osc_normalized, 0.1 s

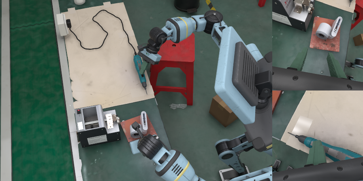R 532 -470 55, 48 31 -82, 56 -83 1, 0. L 649 -28 133, 5 -57 -82, -100 -8 0, 50. Camera 794 661 1416, -12 -60 -79, -97 23 -3

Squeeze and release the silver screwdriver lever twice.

[-0.026, -0.018, 0.118, 0.000, 0.000, 0.000, 0.64, 0.000, 0.000, 0.000, 0.000, 0.000, 0.000, 0.09]
